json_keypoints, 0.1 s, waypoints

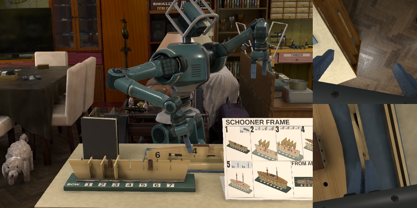R 366 -447 67, 28 20 -94, 59 -81 0, 4. L 405 101 317, 0 0 -100, 0 100 0, 110. Base. Camera 1262 -1717 667, -63 74 -25, 76 65 -2
{"right": {"points": [332.4, -471.0, 180.2, 358.6, -437.7, 67.3, 372.6, -457.0, 67.4]}, "left": {"points": [404.5, 100.6, 437.5, 404.4, 165.6, 317.5, 404.7, 35.6, 317.5]}, "base": [0.0, 0.0, 0.000]}

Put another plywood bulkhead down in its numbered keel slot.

{"right": {"points": [332.3, -472.0, 185.4, 359.8, -439.3, 72.9, 371.5, -455.5, 72.8]}, "base": [-0.3, -0.1, 0.001]}
